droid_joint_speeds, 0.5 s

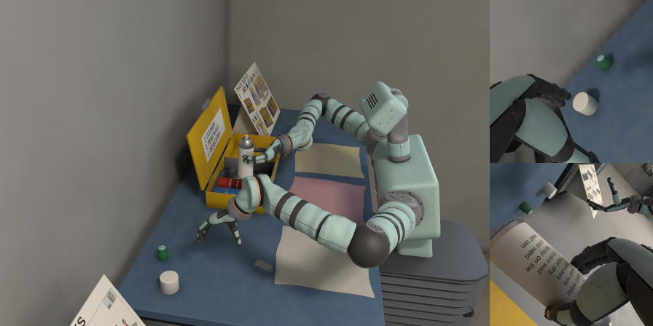R joints 98 68 -74 130 22 -51 19, 565 -47 219, 99 4 -9, -4 100 -1, 45, tips 13 12 104, 17 70 105, 3 70 105. L joints 111 96 -85 104 110 -74 56, 567 363 176, -1 -1 -100, -100 1 1, 81, tips 12 10 103, 17 -89 104, 3 -90 105. Torso joints 158. Base. Camera 353 1289 946, 14 -86 -49, -98 -17 2

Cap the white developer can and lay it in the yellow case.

[0.11, -0.60, -0.05, -0.27, 0.06, -0.28, 0.04, 0.62, 0.000, 0.000, 0.000, 0.000, 0.000, 0.000, 0.000, 0.000, 0.000, -0.19, -0.37, -0.03, -0.54, -0.09, 0.25, -0.29, 0.00, 0.000, 0.000, 0.000, 0.000, 0.000, 0.000, 0.000, 0.000, 0.000, 0.003, 0.000, 0.000, 0.000]
